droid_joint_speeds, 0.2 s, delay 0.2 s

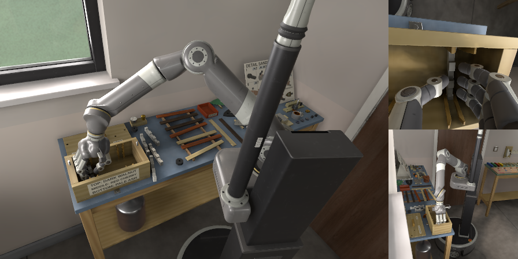R joints -50 53 37 86 -44 47 -30, 203 661 60, -9 22 -97, -38 90 23, 16, tips 0 -21 175, 30 19 178, 0 18 178, -30 19 178. Torso joints 820. Base. Camera -501 416 866, 75 -17 -63, -13 -99 11

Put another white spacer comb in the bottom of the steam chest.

[0.05, -0.21, 0.09, -0.09, 0.08, 0.35, -0.17, 0.88, 0.000, 0.000, 0.000, 0.000, 0.000, 0.000, 0.000, 0.010, 0.000, 0.000, 0.007, 0.000, 0.000, 0.000, 0.000, 0.00]
